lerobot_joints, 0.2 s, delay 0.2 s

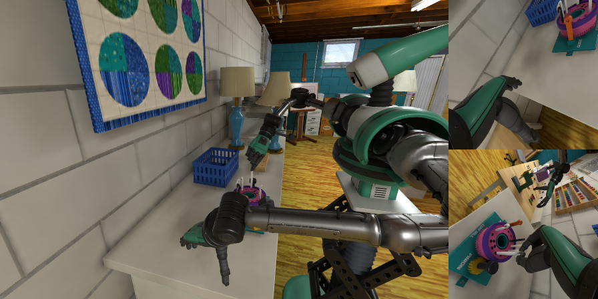R joints 109 43 -109 121 82 -35 -14, 418 11 186, 40 2 -92, 0 100 3, 1, tips 15 35 124, 16 57 125, 7 45 62, -10 42 56, -22 42 51. L joints 30 90 -36 92 116 -54 -48, 445 456 136, 0 1 -100, -77 63 1, 96, tips 15 17 120, 21 -111 122, 4 -112 123, -12 -112 118, -28 -109 99. Torso joints 355. Base. Camera 303 800 548, 28 -90 -34, -96 -29 -1
{"right_j1.pos": 108.8, "right_j2.pos": 43.3, "right_j3.pos": -109.4, "right_j4.pos": 121.2, "right_j5.pos": 82.0, "right_j6.pos": -34.6, "right_j7.pos": -13.8, "right_grip.pos": 1, "right_thumb_x.pos": 15.3, "right_thumb_y.pos": 34.9, "right_thumb_z.pos": 124.0, "right_index_x.pos": 16.3, "right_index_y.pos": 56.8, "right_index_z.pos": 125.3, "right_middle_x.pos": 6.7, "right_middle_y.pos": 45.2, "right_middle_z.pos": 62.3, "right_ring_x.pos": -10.4, "right_ring_y.pos": 42.5, "right_ring_z.pos": 56.0, "right_little_x.pos": -21.8, "right_little_y.pos": 41.6, "right_little_z.pos": 51.3, "left_j1.pos": 30.2, "left_j2.pos": 90.3, "left_j3.pos": -36.2, "left_j4.pos": 92.2, "left_j5.pos": 116.0, "left_j6.pos": -54.3, "left_j7.pos": -47.6, "left_grip.pos": 100, "left_thumb_x.pos": 14.6, "left_thumb_y.pos": 17.1, "left_thumb_z.pos": 120.4, "left_index_x.pos": 20.8, "left_index_y.pos": -110.9, "left_index_z.pos": 121.9, "left_middle_x.pos": 3.6, "left_middle_y.pos": -111.5, "left_middle_z.pos": 123.0, "left_ring_x.pos": -12.5, "left_ring_y.pos": -112.0, "left_ring_z.pos": 118.5, "left_little_x.pos": -28.4, "left_little_y.pos": -109.0, "left_little_z.pos": 98.7, "t1.pos": 355.3, "forward.pos": 0.0, "left.pos": 0.0, "turn_left.pos": 0.0}

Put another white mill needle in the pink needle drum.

{"right_j1.pos": 107.9, "right_j2.pos": 43.2, "right_j3.pos": -110.1, "right_j4.pos": 121.8, "right_j5.pos": 78.8, "right_j6.pos": -33.9, "right_j7.pos": -11.9, "right_grip.pos": 0, "right_thumb_x.pos": 16.2, "right_thumb_y.pos": 46.3, "right_thumb_z.pos": 120.6, "right_index_x.pos": 18.0, "right_index_y.pos": 45.8, "right_index_z.pos": 121.4, "right_middle_x.pos": 6.7, "right_middle_y.pos": 45.2, "right_middle_z.pos": 62.2, "right_ring_x.pos": -10.6, "right_ring_y.pos": 42.7, "right_ring_z.pos": 55.6, "right_little_x.pos": -21.3, "right_little_y.pos": 41.5, "right_little_z.pos": 51.3, "left_j1.pos": 30.2, "left_j2.pos": 90.3, "left_j3.pos": -36.2, "left_j4.pos": 92.2, "left_j5.pos": 116.0, "left_j6.pos": -54.3, "left_j7.pos": -47.7, "left_grip.pos": 100, "left_thumb_x.pos": 14.7, "left_thumb_y.pos": 17.4, "left_thumb_z.pos": 120.4, "left_index_x.pos": 20.7, "left_index_y.pos": -110.9, "left_index_z.pos": 121.9, "left_middle_x.pos": 4.1, "left_middle_y.pos": -111.4, "left_middle_z.pos": 122.8, "left_ring_x.pos": -12.5, "left_ring_y.pos": -111.8, "left_ring_z.pos": 118.5, "left_little_x.pos": -28.3, "left_little_y.pos": -108.9, "left_little_z.pos": 98.8, "t1.pos": 355.3, "forward.pos": -0.1, "left.pos": 0.0, "turn_left.pos": 0.0}
